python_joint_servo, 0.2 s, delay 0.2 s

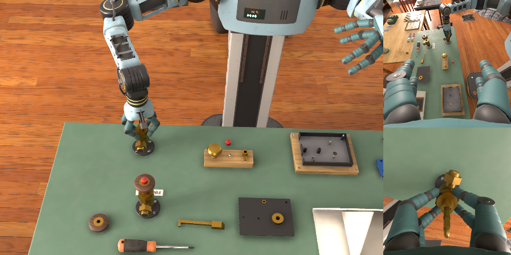R joints 70 65 -69 92 82 -93 94, 495 -371 85, 0 0 -100, 35 -94 0, 21, tips 18 -21 130, 19 17 130, -19 20 130, -19 -17 130. L joints 79 45 -30 88 -63 100 -129, 470 163 424, 5 -81 -59, -99 1 -11, 112, tips 19 66 131, 19 -66 131, -19 -66 131, -19 66 131. Torso joints 696. Base. Camera 1370 -155 1159, -64 -4 -77, -8 100 1
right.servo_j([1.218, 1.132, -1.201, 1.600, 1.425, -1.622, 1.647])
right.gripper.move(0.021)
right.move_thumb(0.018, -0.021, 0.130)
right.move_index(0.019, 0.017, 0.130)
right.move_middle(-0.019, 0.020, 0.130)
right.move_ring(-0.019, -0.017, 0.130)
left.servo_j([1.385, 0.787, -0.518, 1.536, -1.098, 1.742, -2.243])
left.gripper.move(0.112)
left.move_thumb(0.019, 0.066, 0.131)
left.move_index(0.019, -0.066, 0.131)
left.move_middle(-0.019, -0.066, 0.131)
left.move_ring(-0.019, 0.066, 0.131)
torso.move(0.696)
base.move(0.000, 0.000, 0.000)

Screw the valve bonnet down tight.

right.servo_j([1.221, 1.134, -1.198, 1.602, 1.427, -1.626, 1.671])
right.gripper.move(0.028)
right.move_thumb(0.018, -0.025, 0.130)
right.move_index(0.019, 0.022, 0.130)
right.move_middle(-0.019, 0.025, 0.130)
right.move_ring(-0.019, -0.021, 0.130)
left.servo_j([1.384, 0.788, -0.517, 1.538, -1.097, 1.742, -2.243])
